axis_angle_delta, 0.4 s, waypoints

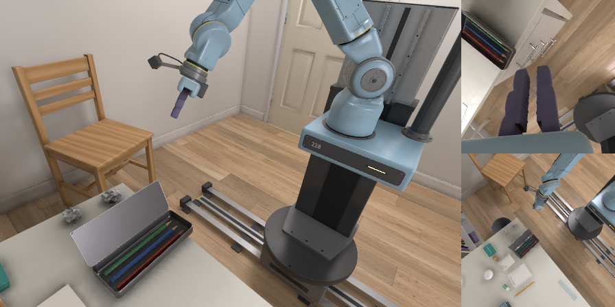R 537 -299 209, 49 -10 -86, -62 -74 -27, 9. Camera 906 155 467, -68 -50 -54, -64 77 8

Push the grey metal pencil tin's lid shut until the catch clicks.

position: 9.9 1.3 -2.2; rotation: -0.52 -0.31 0.80 20.1; gripper: 0.0
